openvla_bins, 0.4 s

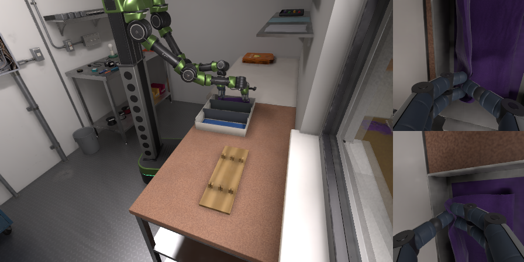R 381 -236 1558, 31 62 72, -32 78 -53, 0, tips 0 -16 143, 12 -3 143, -12 0 145. L 200 -276 1620, 16 66 73, -40 72 -57, 0, tips 0 14 142, 12 3 144, -12 4 143. Base. Camera 768, -6 -82 -57

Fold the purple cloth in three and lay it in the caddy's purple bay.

119 151 114 64 121 147 0 128 128 128 128 128 128 128 128 128 120 154 116 65 117 151 0 128 128 128 128 128 128 128 128 128 128 128 128
